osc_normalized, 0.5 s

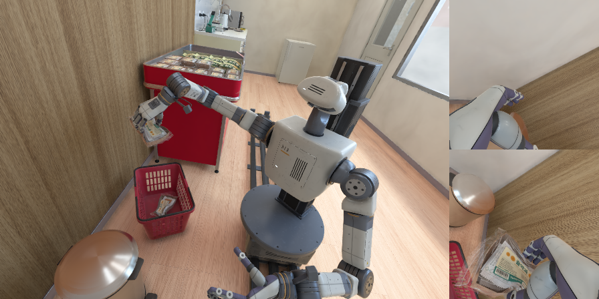R 513 -472 691, 4 -41 -91, 99 12 -1, 58, tips 17 4 124, 20 77 126, 4 78 126, -12 82 122, -28 70 109. L 579 123 577, 30 -94 14, -95 -29 10, 96, tips 15 12 123, 21 -106 124, 4 -106 125, -13 -107 122, -28 -104 102. Base. Camera 810 271 1124, -60 -58 -55, -75 65 13

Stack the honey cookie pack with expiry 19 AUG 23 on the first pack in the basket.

[-0.107, -0.128, -0.390, 0.014, 0.038, -0.302, 0.13, 0.006, 0.069, -0.012, -0.003, -0.031, -0.009, 0.004, -0.014, -0.004, 0.001, -0.005, -0.003, 0.000, 0.000, 0.000, 0.000, 0.000, 0.000, 0.000, 0.000, 0.000, -1.00, 0.000, 0.000, 0.000, 0.000, 0.000, 0.000, 0.000, 0.000, 0.000, 0.000, 0.000, 0.000, 0.000, 0.000, 0.000, 0.000, 0.000, 0.000]
